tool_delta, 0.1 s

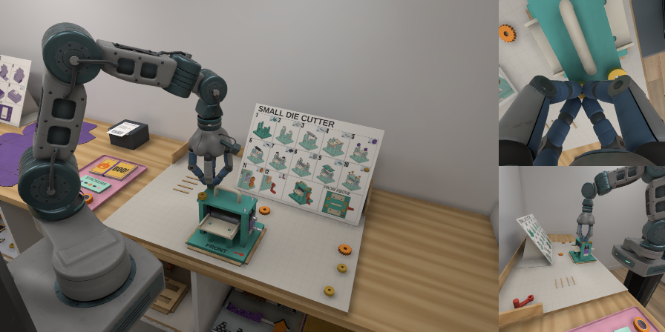R -82 530 786, 1 100 0, -100 1 0, 8, tips 0 -14 158, 14 0 158, 0 14 158, -14 0 158. Base. Camera 711, 2 52 85, 100 -5 0

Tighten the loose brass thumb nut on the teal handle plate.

R500499509500500493500t500499500i500500500m500500500r500500500 B500500500
